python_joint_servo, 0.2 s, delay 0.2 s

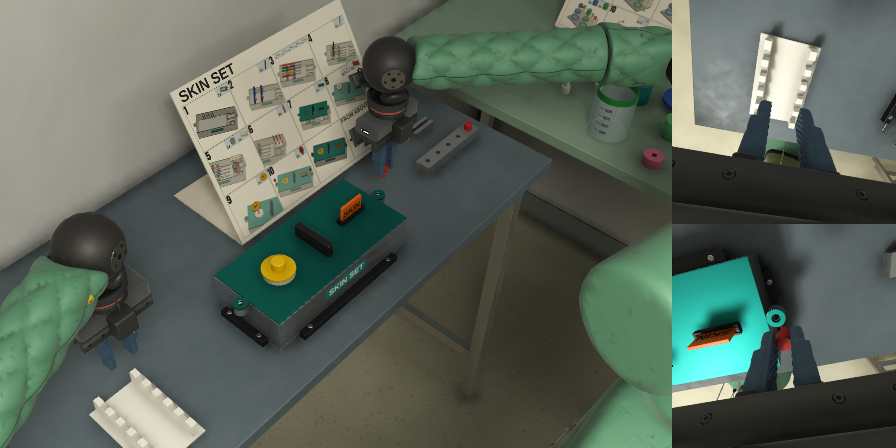R joints 93 49 -92 107 92 -90 47, 757 -222 135, 0 0 -100, 19 -98 0, 14. L joints 93 67 -88 121 -87 93 -114, 647 340 161, 0 0 -100, 19 -98 0, 26. Torso joints 641. Camera -65 519 1099, 56 -43 -71, -60 -80 1
right.servo_j([1.627, 0.856, -1.608, 1.872, 1.601, -1.564, 0.819])
right.gripper.move(0.014)
left.servo_j([1.616, 1.162, -1.530, 2.115, -1.520, 1.628, -1.996])
left.gripper.move(0.026)
torso.move(0.641)

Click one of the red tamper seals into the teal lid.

right.servo_j([1.590, 0.843, -1.611, 1.880, 1.570, -1.539, 0.841])
right.gripper.move(0.000)
left.servo_j([1.613, 1.163, -1.532, 2.116, -1.523, 1.625, -1.996])
torso.move(0.644)
